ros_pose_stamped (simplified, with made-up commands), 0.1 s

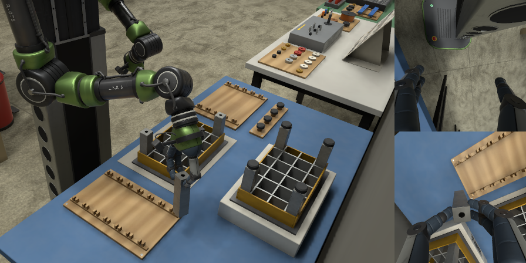R 502 -67 188, 6 -8 -99, -97 22 -8, 23, tips 0 -19 145, 12 22 147, -12 22 146. L -49 224 78, -10 0 -99, -99 5 10, 126, tips 0 75 145, 12 -74 147, -12 -74 147. Base. Camera 931 -564 822, -50 63 -60, 73 68 9
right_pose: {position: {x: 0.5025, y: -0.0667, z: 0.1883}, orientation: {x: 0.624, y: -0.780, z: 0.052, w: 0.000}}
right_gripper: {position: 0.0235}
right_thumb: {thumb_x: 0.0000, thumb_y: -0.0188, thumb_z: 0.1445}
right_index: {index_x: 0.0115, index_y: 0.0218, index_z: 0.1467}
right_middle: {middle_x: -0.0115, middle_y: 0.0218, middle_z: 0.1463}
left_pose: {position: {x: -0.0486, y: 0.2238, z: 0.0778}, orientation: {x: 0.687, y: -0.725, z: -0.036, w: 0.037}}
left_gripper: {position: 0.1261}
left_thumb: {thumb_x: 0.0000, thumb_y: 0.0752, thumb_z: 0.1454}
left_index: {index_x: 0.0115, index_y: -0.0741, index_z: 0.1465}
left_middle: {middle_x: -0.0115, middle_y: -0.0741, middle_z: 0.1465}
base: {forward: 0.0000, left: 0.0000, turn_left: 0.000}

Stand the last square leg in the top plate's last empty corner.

right_pose: {position: {x: 0.4507, y: -0.0153, z: 0.1891}, orientation: {x: 0.680, y: -0.731, z: 0.057, w: 0.004}}
right_gripper: {position: 0.0085}
right_thumb: {thumb_x: 0.0000, thumb_y: 0.0067, thumb_z: 0.1320}
right_index: {index_x: 0.0115, index_y: -0.0022, index_z: 0.1377}
right_middle: {middle_x: -0.0115, middle_y: -0.0012, middle_z: 0.1373}
left_pose: {position: {x: -0.0488, y: 0.2238, z: 0.0778}, orientation: {x: 0.687, y: -0.725, z: -0.036, w: 0.037}}
